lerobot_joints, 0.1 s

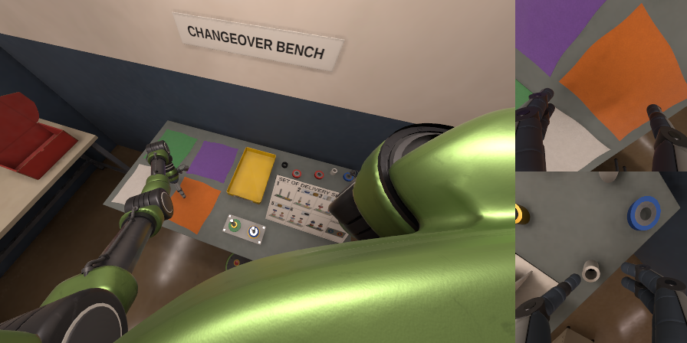R joints 73 21 60 6 -114 8, 221 -652 74, 4 -10 -99, 16 -98 10, 57, tips 0 -38 145, 12 36 147, -12 36 147. L joints 0 39 37 0 -116 0, 599 220 124, 0 0 -100, -100 0 0, 126, tips 0 75 145, 12 -74 147, -12 -74 147. Torso joints 845. Base. Head -22 62. Camera 93 -26 981, 43 -17 -88, -37 -93 0
{"right_j1.pos": 73.5, "right_j2.pos": 20.6, "right_j3.pos": 59.6, "right_j4.pos": 5.6, "right_j5.pos": -113.9, "right_j6.pos": 7.5, "right_grip.pos": 45, "right_thumb_x.pos": 0.0, "right_thumb_y.pos": -37.7, "right_thumb_z.pos": 145.1, "right_index_x.pos": 11.5, "right_index_y.pos": 36.0, "right_index_z.pos": 146.6, "right_middle_x.pos": -11.5, "right_middle_y.pos": 36.1, "right_middle_z.pos": 146.6, "left_j1.pos": 0.0, "left_j2.pos": 39.1, "left_j3.pos": 36.6, "left_j4.pos": 0.0, "left_j5.pos": -115.6, "left_j6.pos": 0.0, "left_grip.pos": 100, "left_thumb_x.pos": 0.0, "left_thumb_y.pos": 75.2, "left_thumb_z.pos": 145.4, "left_index_x.pos": 11.5, "left_index_y.pos": -74.1, "left_index_z.pos": 146.5, "left_middle_x.pos": -11.5, "left_middle_y.pos": -74.1, "left_middle_z.pos": 146.5, "t1.pos": 844.7, "forward.pos": 0.0, "left.pos": 0.0, "turn_left.pos": 0.0, "pan.pos": -21.9, "tilt.pos": 62.1}

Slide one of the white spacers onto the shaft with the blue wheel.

{"right_j1.pos": 73.8, "right_j2.pos": 20.4, "right_j3.pos": 59.6, "right_j4.pos": 4.6, "right_j5.pos": -113.8, "right_j6.pos": 6.7, "right_grip.pos": 45, "right_thumb_x.pos": 0.0, "right_thumb_y.pos": -37.9, "right_thumb_z.pos": 145.2, "right_index_x.pos": 11.5, "right_index_y.pos": 36.2, "right_index_z.pos": 146.6, "right_middle_x.pos": -11.5, "right_middle_y.pos": 36.3, "right_middle_z.pos": 146.6, "left_j1.pos": 0.0, "left_j2.pos": 39.2, "left_j3.pos": 36.4, "left_j4.pos": 0.0, "left_j5.pos": -115.5, "left_j6.pos": 0.0, "left_grip.pos": 100, "left_thumb_x.pos": 0.0, "left_thumb_y.pos": 75.2, "left_thumb_z.pos": 145.4, "left_index_x.pos": 11.5, "left_index_y.pos": -74.1, "left_index_z.pos": 146.5, "left_middle_x.pos": -11.5, "left_middle_y.pos": -74.1, "left_middle_z.pos": 146.5, "t1.pos": 844.7, "forward.pos": -0.1, "left.pos": 0.1, "turn_left.pos": 0.0, "pan.pos": -21.9, "tilt.pos": 62.0}
